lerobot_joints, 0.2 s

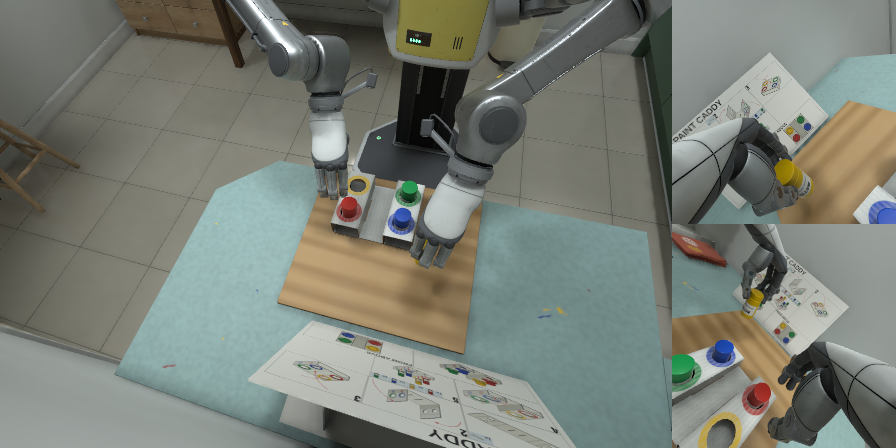R joints 113 59 -104 98 -92 47 -130, 648 -103 911, 1 0 -100, 95 30 1, 48, tips 13 19 134, 25 83 136, 7 83 136, -11 83 131. L joints 122 47 -122 96 88 -37 68, 759 102 936, 1 1 -100, -98 19 0, 29, tips 15 -28 134, 25 -74 135, 6 -73 135, -11 -68 131. Torso joints 520. Base. Camera 1074 78 1524, -45 -22 -86, -32 95 -7
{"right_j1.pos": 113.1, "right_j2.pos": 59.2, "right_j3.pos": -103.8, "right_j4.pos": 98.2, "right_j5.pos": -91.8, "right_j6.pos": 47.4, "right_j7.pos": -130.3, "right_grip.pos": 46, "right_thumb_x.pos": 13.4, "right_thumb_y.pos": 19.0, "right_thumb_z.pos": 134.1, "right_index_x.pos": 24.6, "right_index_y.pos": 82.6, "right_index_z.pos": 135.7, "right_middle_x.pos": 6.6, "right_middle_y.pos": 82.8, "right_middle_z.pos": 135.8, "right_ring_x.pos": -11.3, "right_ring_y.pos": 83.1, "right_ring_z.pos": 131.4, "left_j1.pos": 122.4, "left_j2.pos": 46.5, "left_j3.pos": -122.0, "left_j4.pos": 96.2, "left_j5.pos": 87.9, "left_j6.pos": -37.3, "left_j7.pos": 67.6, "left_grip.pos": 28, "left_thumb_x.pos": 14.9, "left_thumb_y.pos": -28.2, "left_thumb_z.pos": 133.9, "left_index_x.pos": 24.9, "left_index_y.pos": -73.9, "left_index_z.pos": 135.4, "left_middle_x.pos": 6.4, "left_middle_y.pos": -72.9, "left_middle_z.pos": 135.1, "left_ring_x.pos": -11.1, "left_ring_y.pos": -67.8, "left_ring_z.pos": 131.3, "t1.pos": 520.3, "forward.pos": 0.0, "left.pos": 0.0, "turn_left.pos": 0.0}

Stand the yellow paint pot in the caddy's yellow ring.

{"right_j1.pos": 113.4, "right_j2.pos": 65.8, "right_j3.pos": -105.5, "right_j4.pos": 100.8, "right_j5.pos": -92.1, "right_j6.pos": 48.8, "right_j7.pos": -130.1, "right_grip.pos": 46, "right_thumb_x.pos": 13.4, "right_thumb_y.pos": 19.4, "right_thumb_z.pos": 134.1, "right_index_x.pos": 24.6, "right_index_y.pos": 82.6, "right_index_z.pos": 135.7, "right_middle_x.pos": 6.6, "right_middle_y.pos": 81.9, "right_middle_z.pos": 135.8, "right_ring_x.pos": -11.2, "right_ring_y.pos": 82.9, "right_ring_z.pos": 131.3, "left_j1.pos": 125.3, "left_j2.pos": 45.2, "left_j3.pos": -121.9, "left_j4.pos": 102.8, "left_j5.pos": 83.3, "left_j6.pos": -38.2, "left_j7.pos": 76.7, "left_grip.pos": 14, "left_thumb_x.pos": 14.8, "left_thumb_y.pos": -38.2, "left_thumb_z.pos": 131.2, "left_index_x.pos": 24.2, "left_index_y.pos": -66.7, "left_index_z.pos": 133.4, "left_middle_x.pos": 6.4, "left_middle_y.pos": -70.2, "left_middle_z.pos": 134.3, "left_ring_x.pos": -11.2, "left_ring_y.pos": -68.5, "left_ring_z.pos": 131.3, "t1.pos": 519.5, "forward.pos": -0.1, "left.pos": 0.1, "turn_left.pos": 0.0}
